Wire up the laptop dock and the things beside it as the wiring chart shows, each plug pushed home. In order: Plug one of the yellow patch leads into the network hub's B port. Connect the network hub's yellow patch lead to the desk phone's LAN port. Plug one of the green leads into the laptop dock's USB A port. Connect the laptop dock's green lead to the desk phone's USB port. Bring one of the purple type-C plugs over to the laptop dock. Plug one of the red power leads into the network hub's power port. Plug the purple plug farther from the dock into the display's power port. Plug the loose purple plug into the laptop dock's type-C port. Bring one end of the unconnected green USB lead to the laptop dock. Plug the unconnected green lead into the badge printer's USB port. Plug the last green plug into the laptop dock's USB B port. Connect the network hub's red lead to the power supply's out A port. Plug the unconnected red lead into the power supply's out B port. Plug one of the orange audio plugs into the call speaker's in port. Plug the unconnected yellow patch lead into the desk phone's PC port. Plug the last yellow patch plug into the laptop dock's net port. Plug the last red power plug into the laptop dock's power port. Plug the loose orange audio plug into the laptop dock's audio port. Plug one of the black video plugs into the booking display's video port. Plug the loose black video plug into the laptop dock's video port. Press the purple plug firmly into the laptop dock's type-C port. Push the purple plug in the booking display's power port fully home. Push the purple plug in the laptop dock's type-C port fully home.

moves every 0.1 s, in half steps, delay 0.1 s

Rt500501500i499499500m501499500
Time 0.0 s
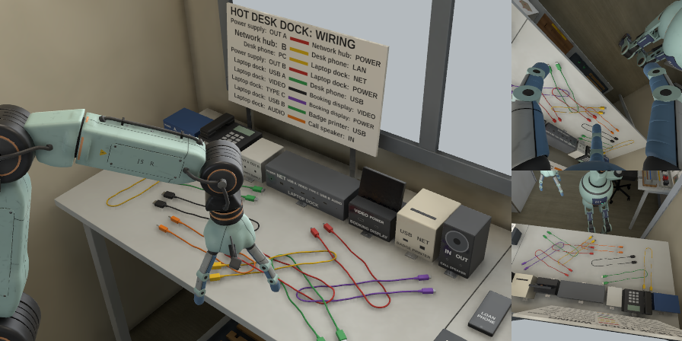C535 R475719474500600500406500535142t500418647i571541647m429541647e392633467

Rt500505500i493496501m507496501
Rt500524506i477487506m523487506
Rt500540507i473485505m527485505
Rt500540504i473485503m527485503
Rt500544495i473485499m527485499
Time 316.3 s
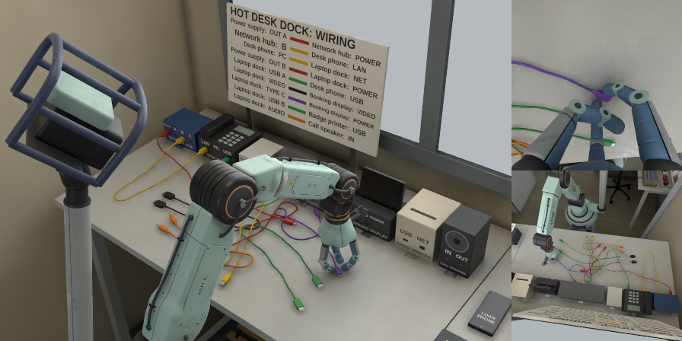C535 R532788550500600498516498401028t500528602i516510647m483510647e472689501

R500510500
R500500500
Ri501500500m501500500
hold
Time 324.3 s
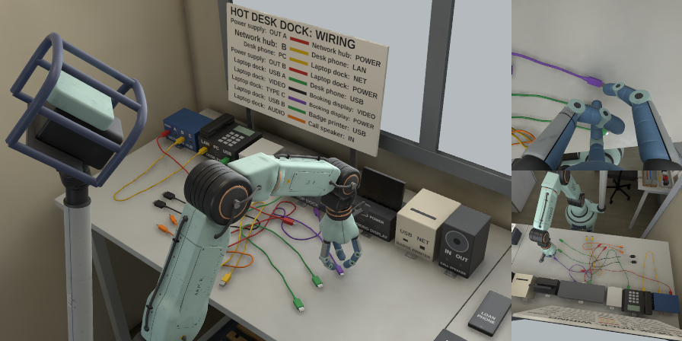C535 R532782547500600498516498401029t500528602i516510647m483509646e470686498

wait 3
R501502502
R500504504500496500500
R500506507500494500500
R500506507500494500500
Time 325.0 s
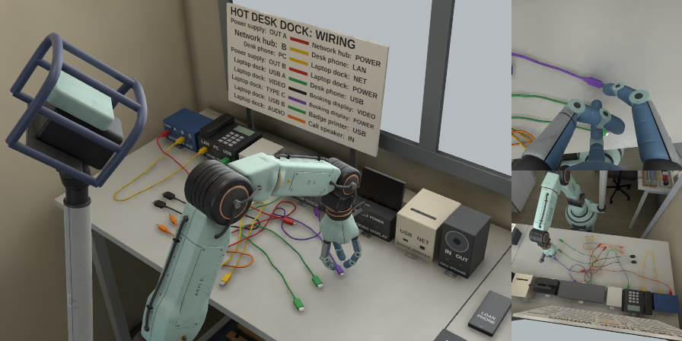C535 R532782547500600498517498402028t500528602i516510647m483509646e470687498

R500506507500494500500
R500506507502494499500
R500508507502494499500
R500506507500494500500
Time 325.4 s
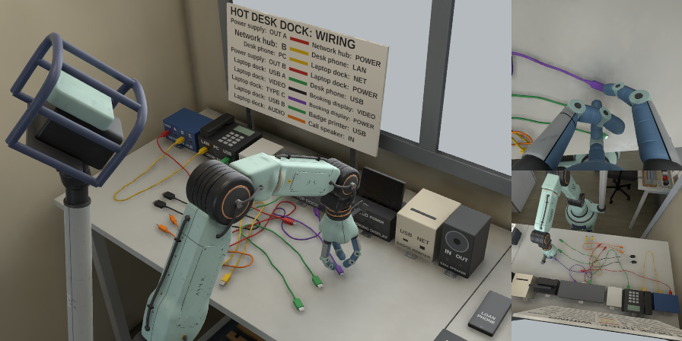C535 R532784549500600498522498402028t500529602i516510647m483509646e470687499

R500506507500494500500
R500506507500494500500
R500506507500494500500
R502506508500494500500
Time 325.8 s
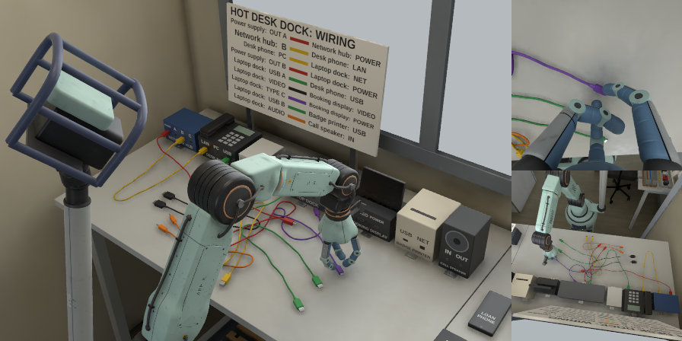C535 R532785550500600499526498404028t500528602i516510647m483509646e471688500

R501508506500494500500
R499510503
R500512500
R500512500
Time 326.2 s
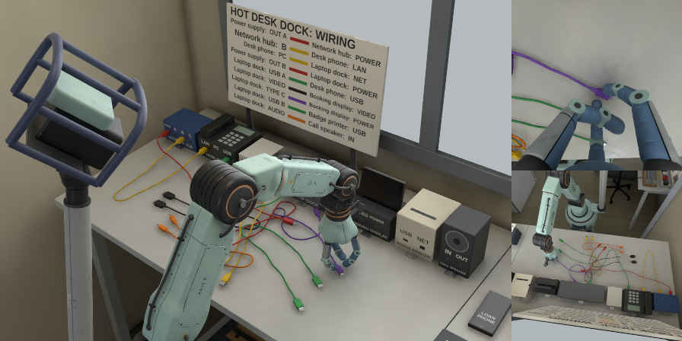C535 R532787552500600498530498405028t500529602i516510647m483509646e472689501

R500510500
R500510500
R500510500
R500500500i501500500
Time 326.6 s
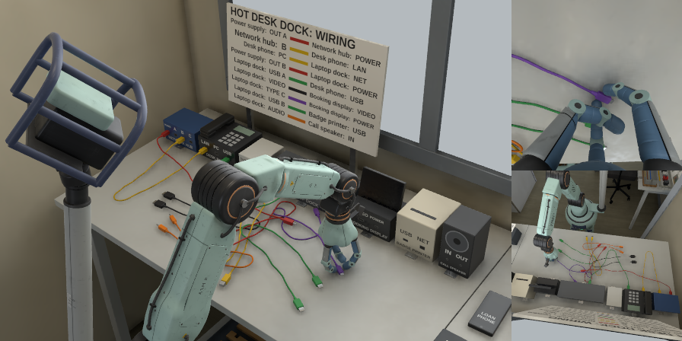C535 R532789552501600499530498405028t500528602i516510647m483509646e472689502

Rm500501501
Ri501500500
hold
R500500500
Rm499501501
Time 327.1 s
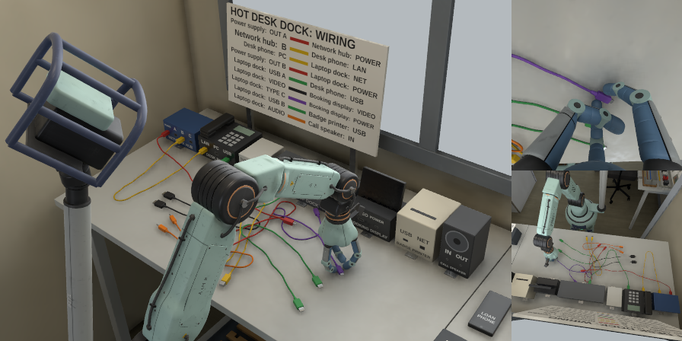C535 R532789552500600498530498405028t500528602i517510647m484509647e472689502

Rm499502501
hold
Ri499500500m498502500
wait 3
Ri495497500m501498500
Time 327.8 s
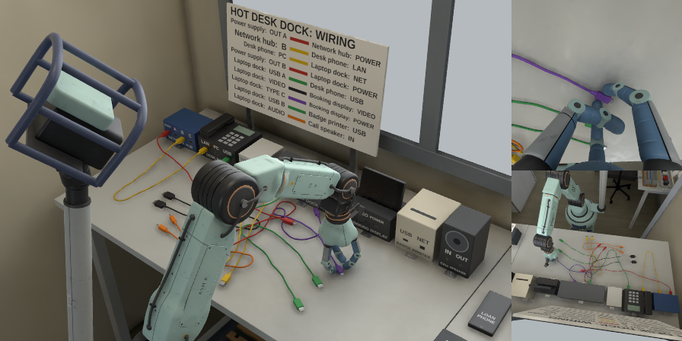C535 R532789552500600498530498405029t500528602i516509646m483511647e472689502

Rm509493500
Rm510492501
Rm511493500
Ri497499499m512494498
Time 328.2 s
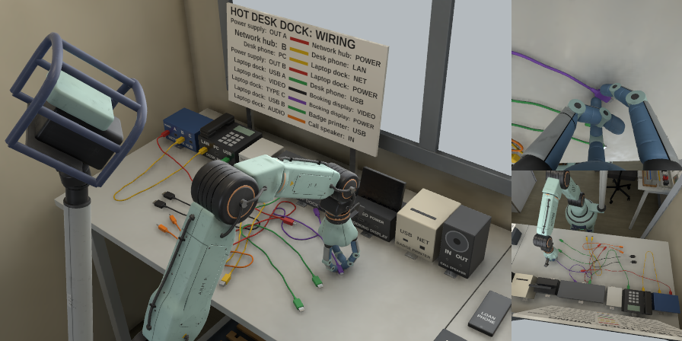C535 R532789552500600498530498405022t500529602i514507647m488505648e472689502

Ri494500498m511496496
Ri491500497m508500494
Ri487500495m499507497
Ri484500494m493512499
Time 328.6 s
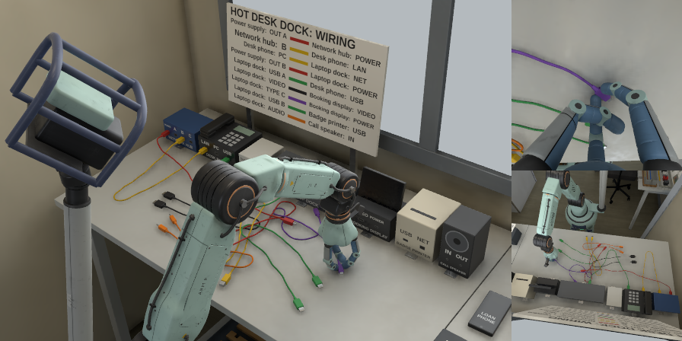C535 R532789552500600498530498405021t500528602i515507648m491504647e472689502

Ri483500493m493513498
Rm498509497
Ri492497496m506501497
hold
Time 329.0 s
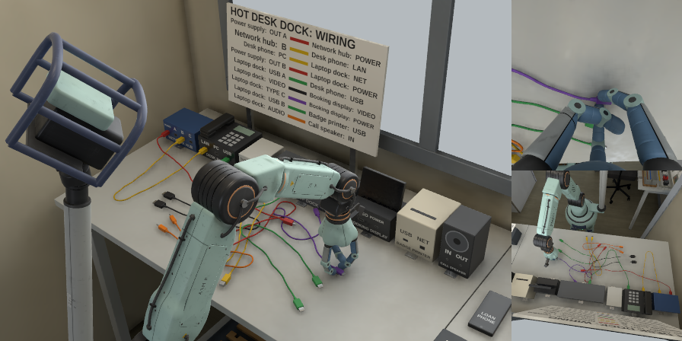C535 R532789552500600498530498405026t500529602i503508644m480517646e472689502

hold
hold
Ri509505501m499500500
Ri511507499
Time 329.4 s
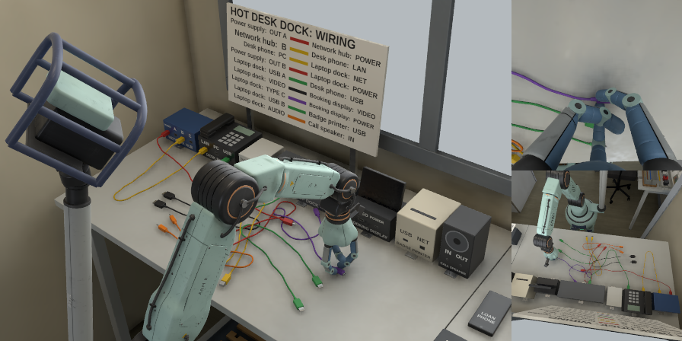C535 R532789552500600498530498405023t500528602i504505643m482516646e472689502

hold
Ri513507500
Ri510504503m499498500
Ri506501503m498497500
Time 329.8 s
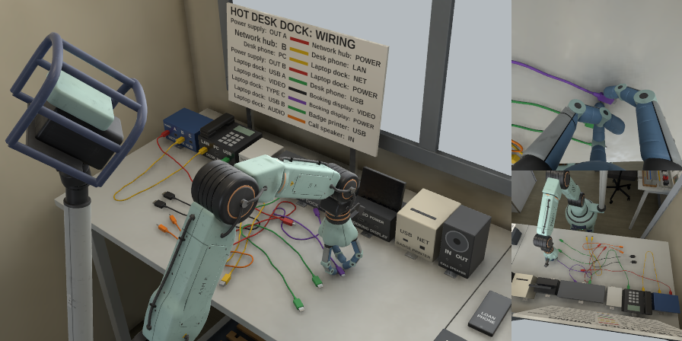C535 R532789552500600498530498405034t500529602i517513643m481516646e472689502

Ri502499503
hold
Ri500499501m499499500
hold
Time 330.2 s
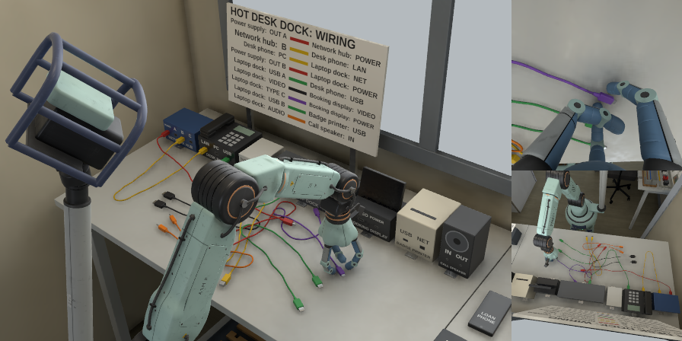C535 R532789552500600498530498405036t500528602i521513646m479513646e472689502

hold
R500494496500494500500
R501488490500484500500
R503484485500468500500
R503482482499456498500
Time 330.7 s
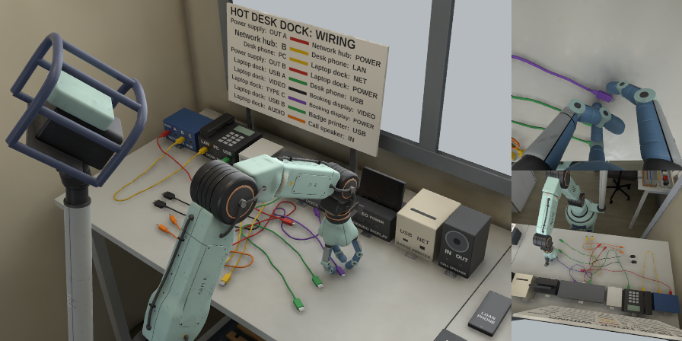C535 R532788551501600499536499407036t500529602i521513646m479513646e472689501

R502482483499454498500
R503482485498460501500
R504486486498472501500
R502488492500486500500
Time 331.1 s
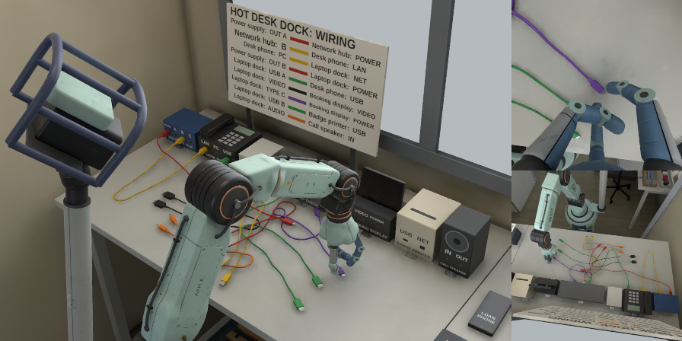C535 R533784547501600498564498423036t500528602i521513646m479513646e470687498

R500494496
R501498497
hold
hold
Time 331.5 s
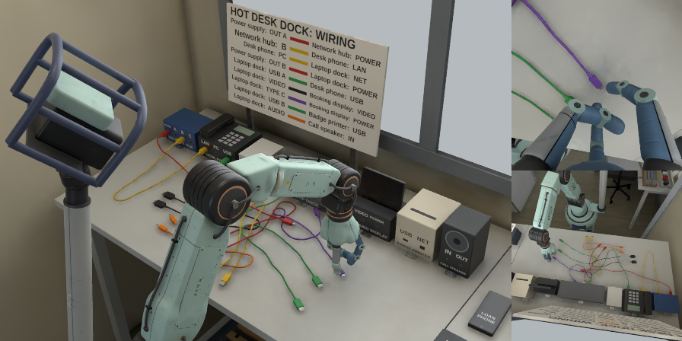C535 R533782546502600499569498427036t500529602i521513646m479513646e469686497

Ri495497500m505497500
hold
hold
hold
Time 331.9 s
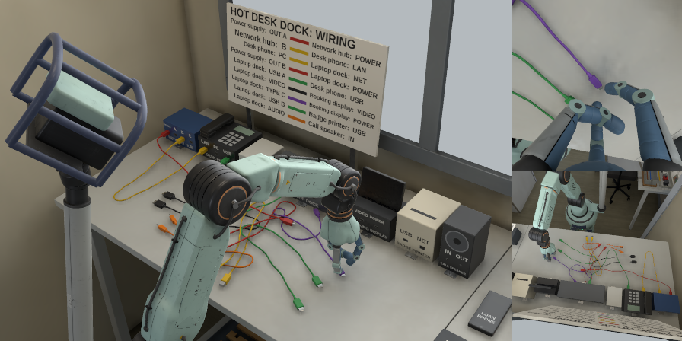C535 R533782546501600499568498427031t500528602i518511646m482511646e469686497

hold
hold
hold
hold
hold
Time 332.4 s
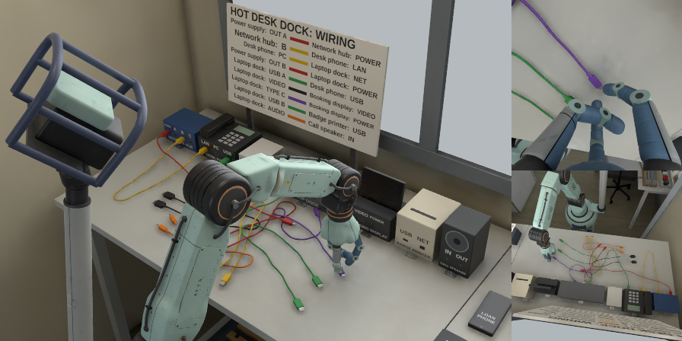C535 R533782546501600499568498427028t500528602i517510646m484510646e469686497

R501500502500512500500
R503500501500524500500
R503500501500538500500
R503500501500548500500
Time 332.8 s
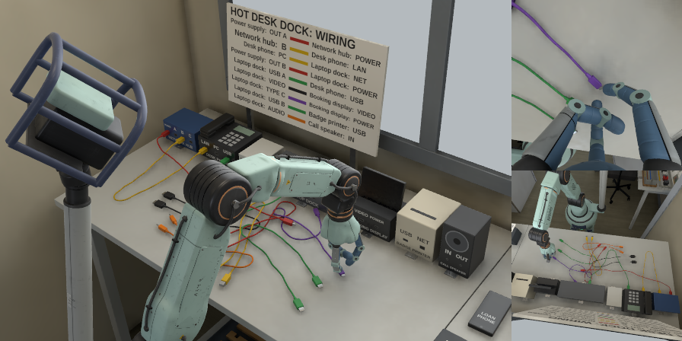C535 R534782546501600498562498421028t500529602i517510646m484510646e469686497

R503500501500540500500
R501500502500524500500
R500500500500512500500
hold
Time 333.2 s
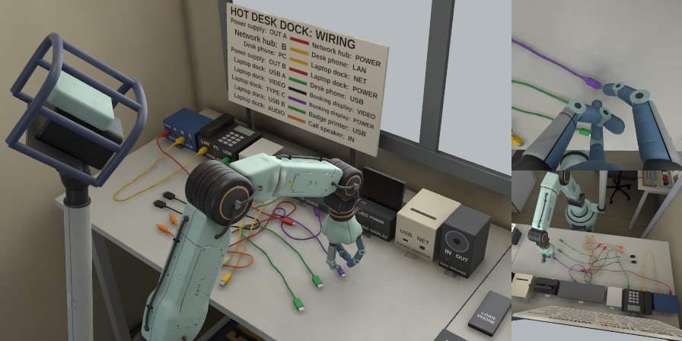C535 R534782546501600498537498407028t500528602i517510646m484510646e470687498

hold
hold
R499502503
R499506505
R499508505
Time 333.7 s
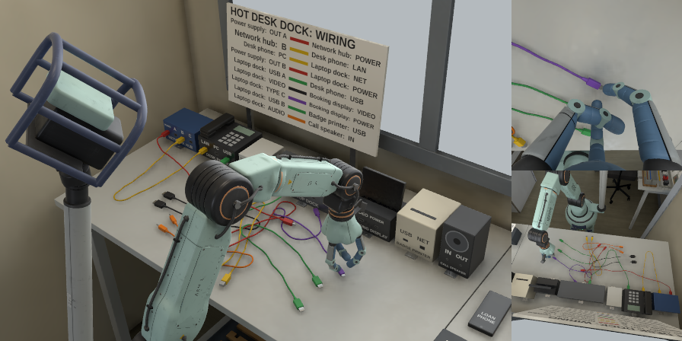C535 R534782546501600498536498407028t500528602i517510646m484510646e470687498

R499508505
R499508505
R497508506501500502500
R497508506
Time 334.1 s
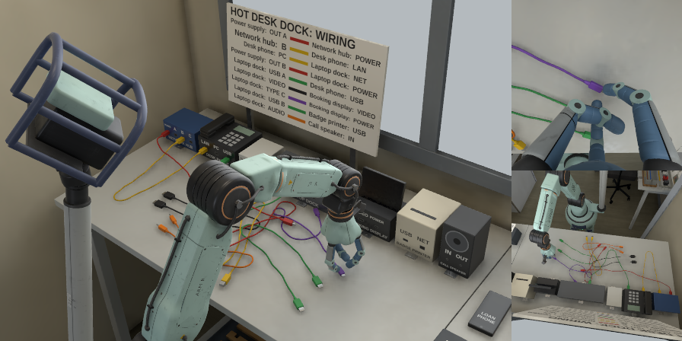C535 R534784547501600498536498407028t500529602i517510646m484510646e471687499

R497508506
R497506506500502500500
R499506505
R500508504
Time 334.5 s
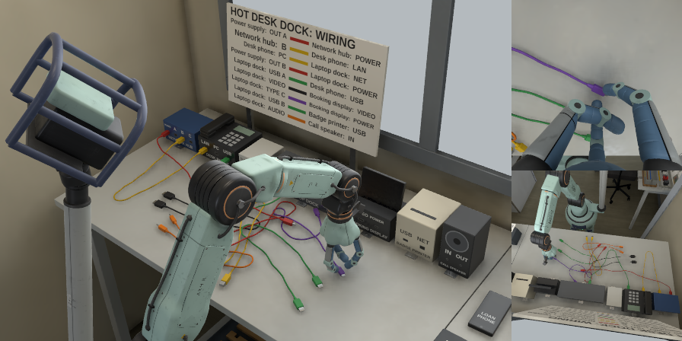C535 R533786549500600498535498406028t500528602i517510646m484510646e471688500

R499510503
R500512500
R500512500
R500510500
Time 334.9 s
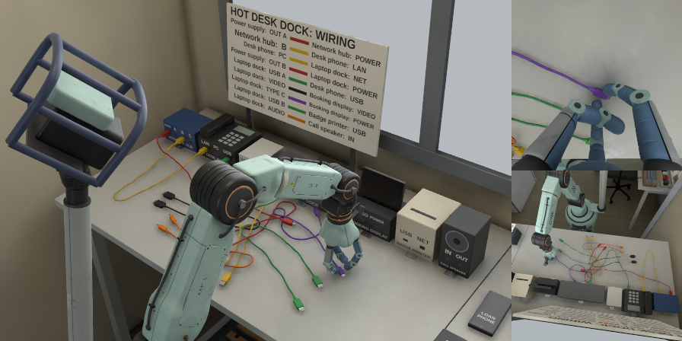C535 R533788549500600498535498406028t500529602i517510646m484510646e472689500

R500510500
R500512500
R500500500i500500501m500500501
Ri501500502m499500502
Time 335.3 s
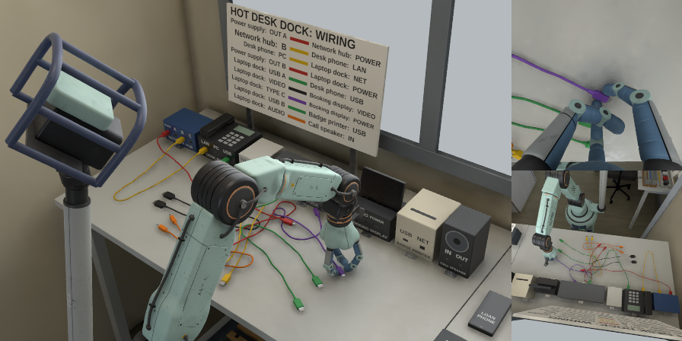C535 R533789549500600498535498406028t500528602i516509646m484509646e472689501

Ri501501502
Rm500500501
Ri501501500
Rm499501499
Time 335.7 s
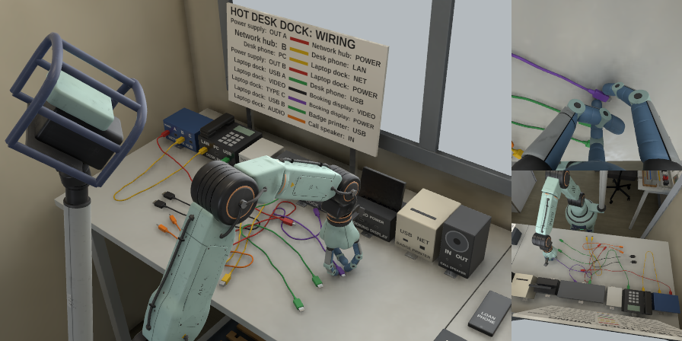C535 R533789549500600498535498406028t500529602i516509647m484509647e472689501

R500502500i501501499
R500500500
R500498500
hold
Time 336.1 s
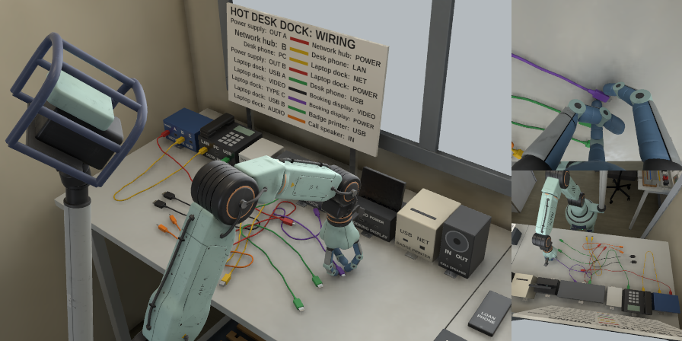C535 R533789549500600498535498406029t500528602i517510646m483510646e472689501

Rm501500500
Ri499500500
hold
Ri491495500m508495500
hold
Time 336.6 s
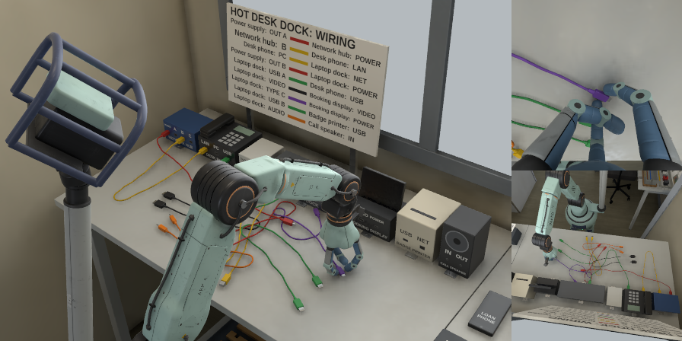C535 R533789549500600498535498406029t500528602i517510646m484510646e472689501

hold
Ri492495499m508496499
Ri489494497m512495497
Ri486494495m515494495
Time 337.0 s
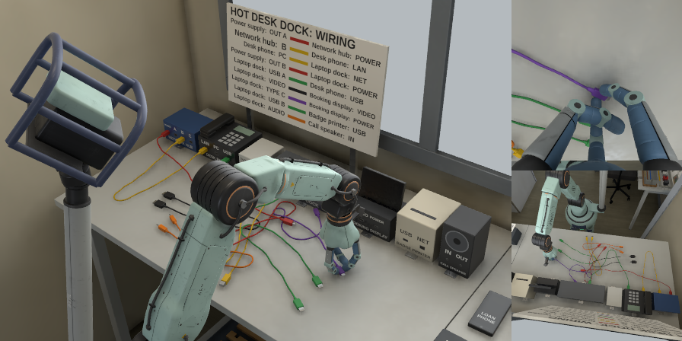C535 R533788549500600498535498406021t500529602i512506648m487506648e472689501

Ri483495493m518494493
Ri480497490m520496491
Ri479499489m522498488
hold
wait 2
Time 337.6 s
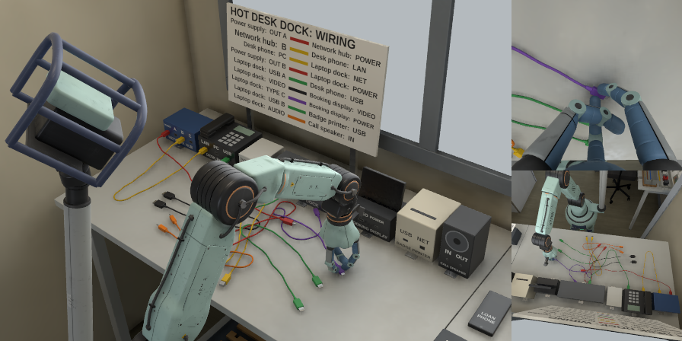C535 R533788549500600498535498406019t500529602i512503648m489503648e472689501

R500502500
R500498500
R500496500
R500494500
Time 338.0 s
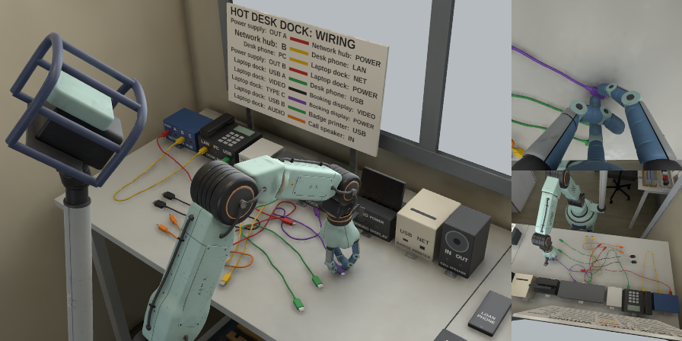C535 R533788549500600498535498406018t500528602i512503648m489503648e472689501

R500492500
R500492500
hold
hold
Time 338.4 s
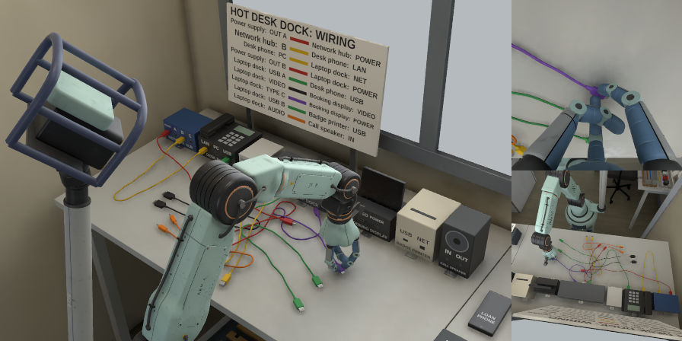C535 R533787549500600498535498406019t500529602i512503648m489503648e472688500

hold
R498498501
R496498500
R493498500
R488498500500498500500
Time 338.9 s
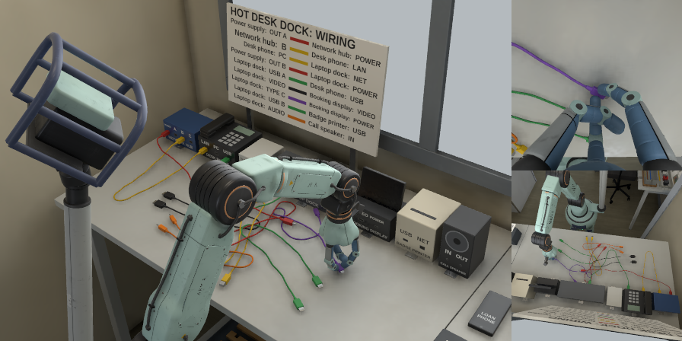C535 R532786549500600498535498406018t500528602i512503648m489503648e471688500

R486496499500490500500
R484496500500482500500
R484498500500476500500
R484500500500470500500
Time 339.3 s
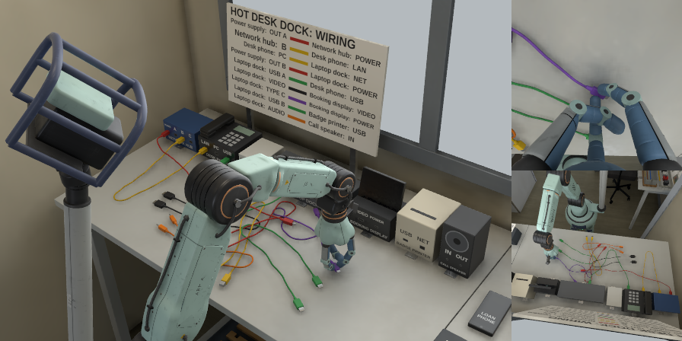C535 R530786549500600498542498409019t500529602i512504648m489503648e469687499

R484498500500466500500
R486498499500466500500
R486500499500464500500
R487500501500466500500
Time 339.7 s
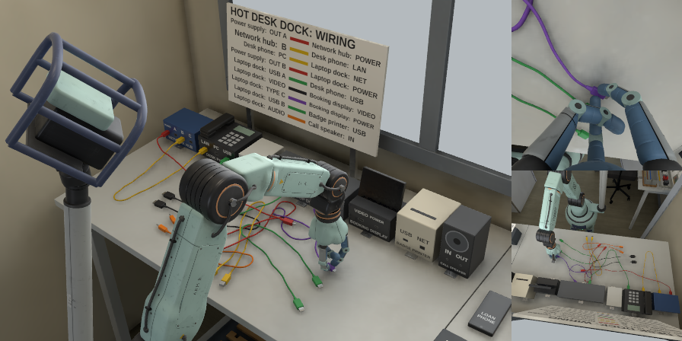C535 R526785549501600499563498422018t500528602i512504648m489503648e467685498

R488498503500466500500
R489498502500466500500
R488500500500464500500
R488500500500464500500
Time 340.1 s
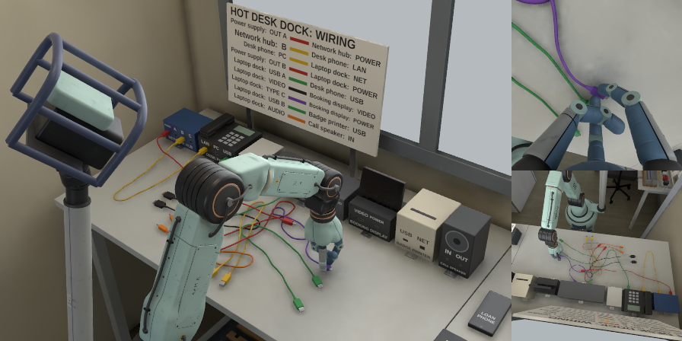C535 R523785549502600499581498442019t500528602i512504648m489503648e466684497

R488500503500466500500
R488500503500466500500
R489498502500466500500
R489498502500464500500
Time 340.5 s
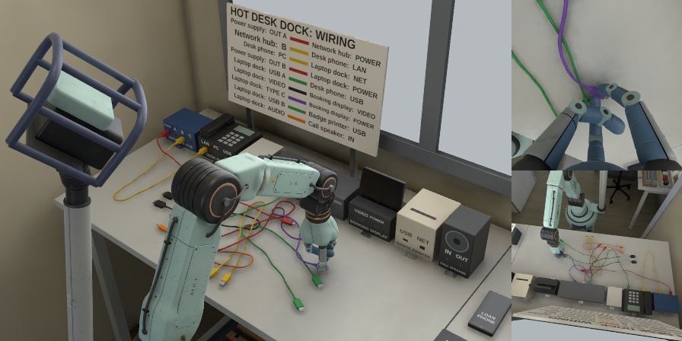C535 R521785550502600499594498465019t500529602i512504648m489503648e464684496

R488500503500466500500
R488500503498466501500
R486500504498466501500
R486500504501466502500
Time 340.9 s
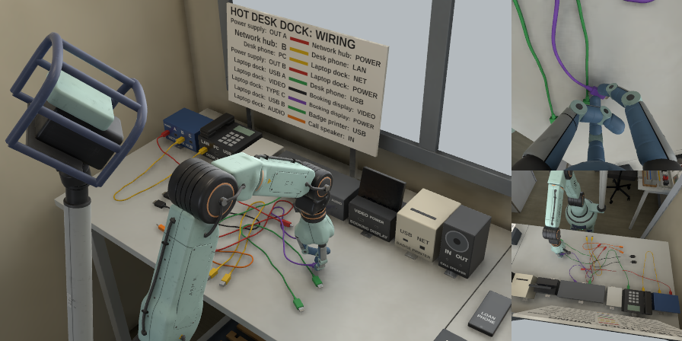C535 R518785550502600500600498492018t500528602i512504648m489503648e463683495

R487500505501466502500
R486500508500470500500
R487502510500476500500
R489500509500484500500
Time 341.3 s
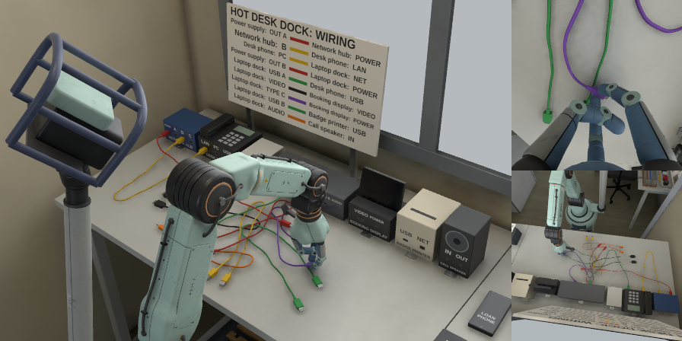C535 R515785552501600500599499517019t500529602i512504648m489503648e462682495

R492500507500492500500
R497500506
hold
hold
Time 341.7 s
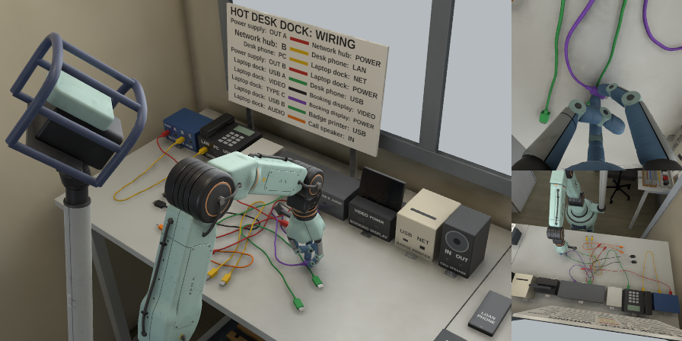C535 R513785553502600500597498525018t500528602i512504648m489503648e462683495

hold
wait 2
R501502502
R504504502
R505506501
